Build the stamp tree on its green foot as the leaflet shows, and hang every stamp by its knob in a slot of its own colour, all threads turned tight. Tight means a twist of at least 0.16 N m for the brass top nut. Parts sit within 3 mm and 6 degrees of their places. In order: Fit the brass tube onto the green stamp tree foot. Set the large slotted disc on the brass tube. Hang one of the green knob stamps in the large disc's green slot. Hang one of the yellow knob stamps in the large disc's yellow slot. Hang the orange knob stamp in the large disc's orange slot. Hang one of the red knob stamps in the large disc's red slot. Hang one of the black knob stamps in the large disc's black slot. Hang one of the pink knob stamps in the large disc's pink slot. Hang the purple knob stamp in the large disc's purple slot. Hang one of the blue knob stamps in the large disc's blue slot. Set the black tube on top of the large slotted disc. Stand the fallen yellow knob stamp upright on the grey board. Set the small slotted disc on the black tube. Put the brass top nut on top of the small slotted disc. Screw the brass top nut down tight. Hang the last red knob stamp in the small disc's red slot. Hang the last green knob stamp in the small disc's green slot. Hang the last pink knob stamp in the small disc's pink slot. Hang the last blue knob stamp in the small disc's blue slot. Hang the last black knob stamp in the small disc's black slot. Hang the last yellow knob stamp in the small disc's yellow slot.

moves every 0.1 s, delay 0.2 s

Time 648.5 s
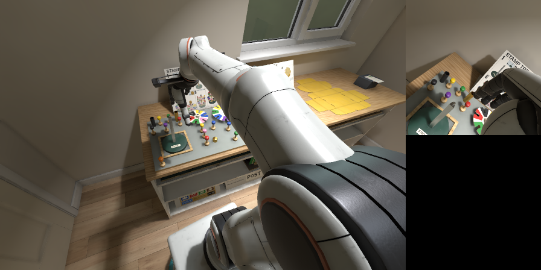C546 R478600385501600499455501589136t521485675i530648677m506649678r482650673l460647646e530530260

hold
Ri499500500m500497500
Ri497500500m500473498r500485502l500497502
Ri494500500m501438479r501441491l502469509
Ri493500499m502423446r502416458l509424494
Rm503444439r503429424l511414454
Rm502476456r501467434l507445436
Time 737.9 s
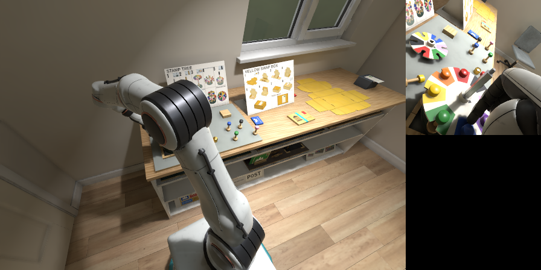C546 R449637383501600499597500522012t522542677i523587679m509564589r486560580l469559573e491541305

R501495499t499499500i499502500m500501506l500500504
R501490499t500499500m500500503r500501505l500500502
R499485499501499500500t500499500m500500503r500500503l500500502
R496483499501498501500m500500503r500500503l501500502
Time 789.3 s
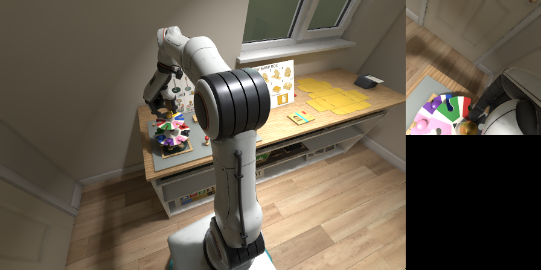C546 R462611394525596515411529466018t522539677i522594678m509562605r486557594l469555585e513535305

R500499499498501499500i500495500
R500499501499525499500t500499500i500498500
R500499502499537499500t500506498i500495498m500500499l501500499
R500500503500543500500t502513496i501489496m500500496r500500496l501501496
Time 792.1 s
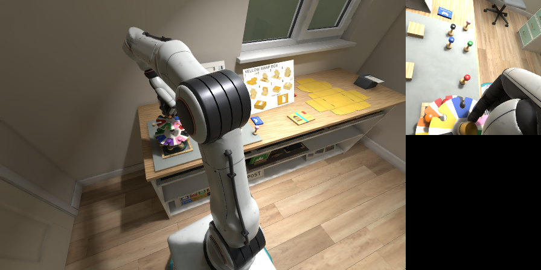C546 R463611394470595508593531481012t522543677i522589678m509564589r486561580l469559572e506536304

R497500496499547502500t501507498i501494498
R498500498499537502500t501500500i500501500
R498499498499523502500t500499500
R499499499499509502500t501499500i500502500
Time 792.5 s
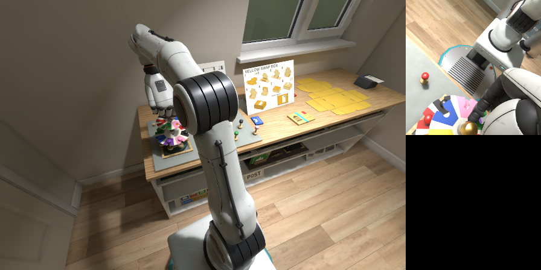C546 R463611393488595528541531414012t521542677i522588678m509564589r486561580l469559572e504540312

Rt501499500i500502500
R501500500500500501500t501497500i500504500
Rt500495499i500505500m500499507r500497504l501497504
Ri499504500m500499506r500498504l501496505
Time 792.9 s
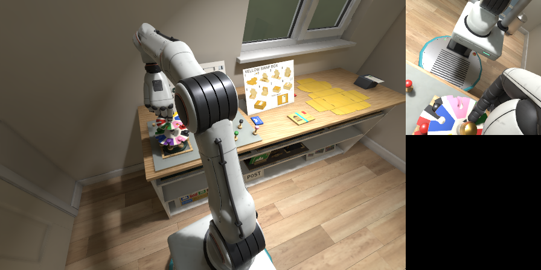C546 R463611393494595529522530407016t522540677i522591678m509564589r486561580l469559572e504540313

Rt499498500i499503500m500499507r500497509l500499506
R501499499500490500500r500500506l500499504
R503499500500476500500t500501500m500500503r500500505
R504499501500462500500t500501500m500500503r500500503l501500502
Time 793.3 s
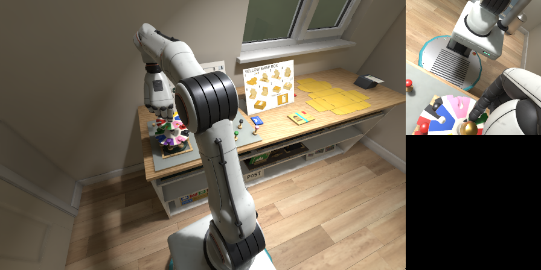C546 R463611393494595530522530407023t521535676i521596678m509562595r486559585l469556577e504540313

R504499502500452500500m500500503r500500503l501500502
R504499502500445500500m500500503r500500503l501500502
R503499503501444500500m499500503r500499502l500500502
R502499504501443499500m499500503r500499502l500500503
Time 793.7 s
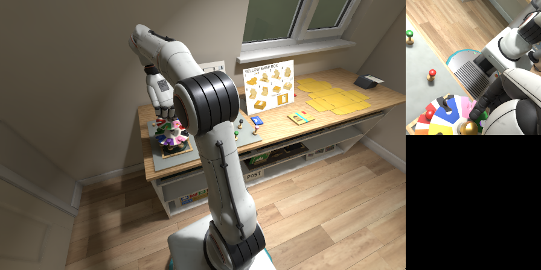C546 R463611394481595524559530425022t521536677i521597678m509562599r486558590l469556580e504539310

R501499504501442499500m500500503
R500499504501443499500m500500503l501500502
R500499504501443500500m500500503
R498498504501444500500
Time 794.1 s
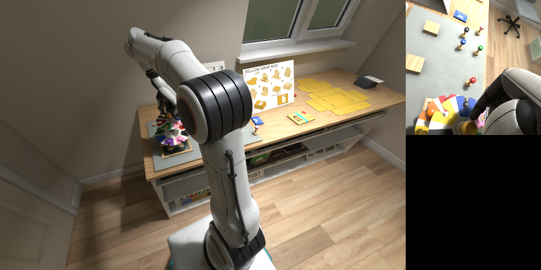C546 R463611394469595497595531506022t521536677i521597678m509561602r486557594l469556584e508535302

R498498503502445501500
R497498502502449501500m500501501
R497499501502452501500
R496499500501454501500
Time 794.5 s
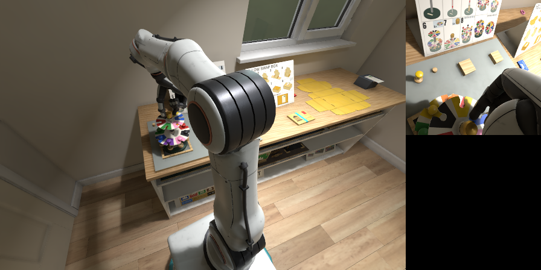C546 R463611395483595473557532576022t521536677i521597678m509561605r486557594l470556585e513532295

R497499500501457502500
R497498500501459502500
R498498499501461502500
R497499498501461502500
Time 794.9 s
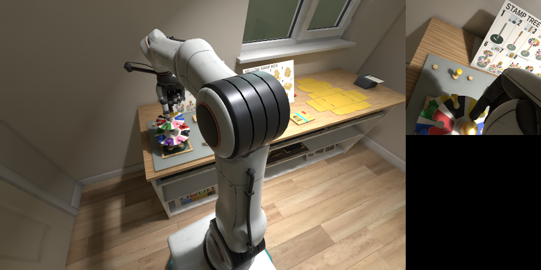C546 R462611395502595468501532595022t521536677i521597678m509562606r486557594l470556585e515531293

R498499497500462501500
R498499497500462501500
R498499497500460502500
R499500497499460501500
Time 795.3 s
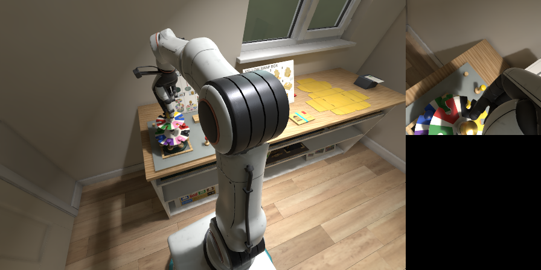C546 R462611395521595476440532574022t521536677i521597678m509562606r486557594l470556585e516532295

R499499497499460501500
R499500496499459501500
R500499495499458501500t500502500i500498500
R501499495499457500500t500505500i500495500
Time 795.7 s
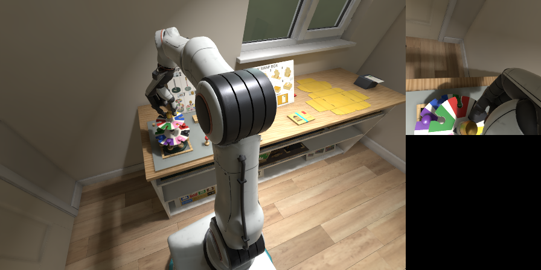C546 R462611395531595492408532525022t521536677i521597678m509562606r486557594l470556585e514533301

R502499496499457500500
R502500496498459499500t500504500i500495500
R502500496498463499500t500504500i500495500
R501500497499474499500t500504500i500495500
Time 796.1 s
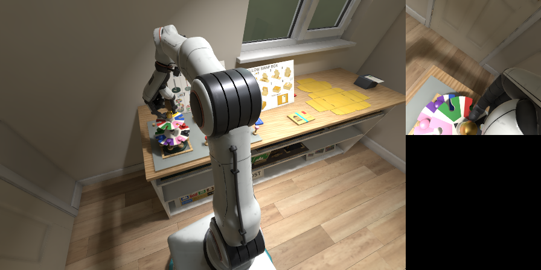C546 R462611394528595513412531464016t521540677i522594678m509562606r486557594l470556585e511536307

R500499500499501500500t499499500i500494500
R499500501498525500500t500504499i501495499m500500499r500500499l500500499
R500500502499538500500t500511497i501490497m500500496r500500496l500500496
R500499503500543500500t502518495i502486495m500499495l501500496
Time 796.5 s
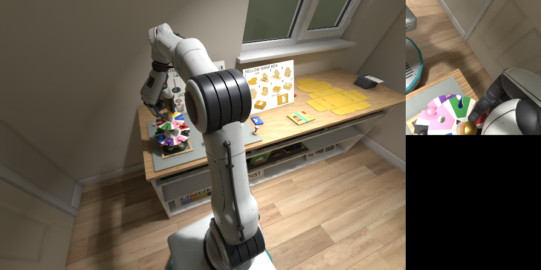C546 R462611394523595521429531437013t522541677i522590679m509562606r486557594l470556585e509538310

R500499503500544500500m500500495r500500496l501501496
R501499503501543501500t503518495i502485495m500500495r500500496l501501496
R501499503502543501500m500500496r500500496
R502499503502543501500m500500496r500501496l500501497
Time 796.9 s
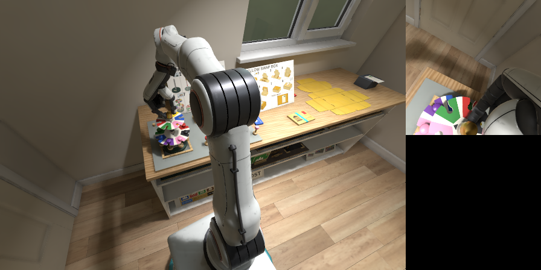C546 R462611394532595502406532489011t520543676i522588678m509562601r486557590l470556581e512536306

R502499502501542500500m500500496r500501496l500501497
R503499502501541500500
R503499502502540500500m500500496r499501496l500501497
R504499501502540500500m500500496l500501497
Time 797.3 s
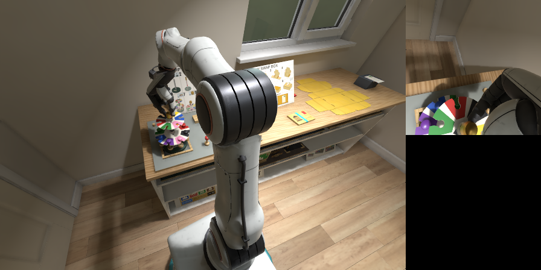C546 R462611395527595482419532548011t520543676i522588678m509562596r486558585l470558576e515533299

R504499501501539500500
R504499500500540499500t503517496m500501497r500502498l500501499
R504499500500541499500
R504499499501542499500
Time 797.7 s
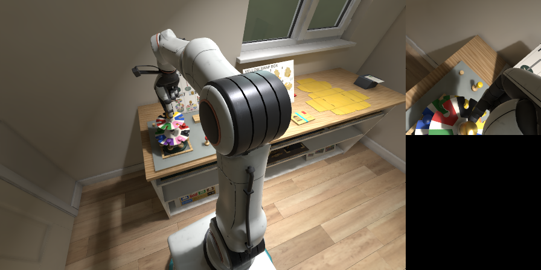C546 R462611395512595471461532586011t521543676i522588678m510562591r486558581l469559573e516531294

R504499498500543499500
R504499498500545499500
R504500498499549499500
R504500497499552499500
